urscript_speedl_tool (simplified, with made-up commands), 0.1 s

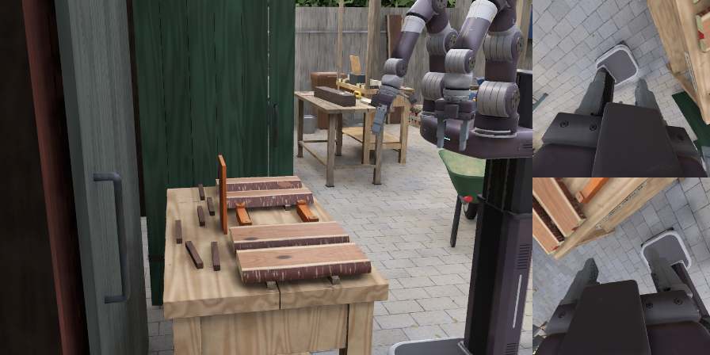R 379 328 1813, -30 93 -21, 23 29 93, 80. L 511 300 1441, 0 100 1, -83 -1 56, 49. Base. Camera 630, 0 26 96, 100 0 0

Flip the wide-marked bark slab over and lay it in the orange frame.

right: speedl(in_tool([0.123, 0.131, 0.227, 0.67, 0.85, 0.73]), a=5)
right: rq_move(38)
left: speedl(in_tool([0.054, -0.103, 0.083, -0.01, -0.08, -1.96]), a=5)
left: rq_move(157)
set_base([0.000, 0.000, 0.00])
